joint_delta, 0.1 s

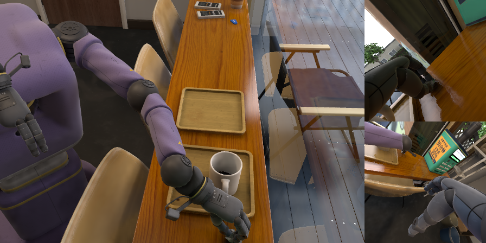R joints 129 11 -76 116 -100 106 -79, 462 8 203, 0 -1 -100, 100 0 0, 83, tips 17 -11 104, 26 92 107, 7 92 107. L joints 93 17 -66 45 18 -61 66, 858 279 22, 30 14 -94, -82 -46 -33, 5, tips 17 -28 105, 26 -49 106, 7 -49 106. Torso joints 132. Camera 1066 -39 703, -58 46 -67, 63 78 0

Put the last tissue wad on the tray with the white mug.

R500500500500500501501500 L529510520531520438475499t500501500i500501500m500500500
